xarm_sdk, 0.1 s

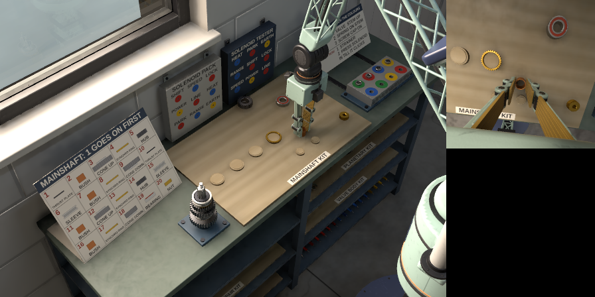R 657 -48 45, 0 0 -100, 0 -100 0, 30. Camera -238 1136 1531, 50 -45 -74, -68 -73 -2
arm.set_servo_cartesian([657.4, -47.9, 45.3, 180.0, 0.1, 0.2])
arm.set_gripper_position(143)

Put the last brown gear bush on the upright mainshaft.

arm.set_servo_cartesian([656.4, -38.3, 73.2, 179.9, 0.0, 0.0])
arm.set_gripper_position(96)
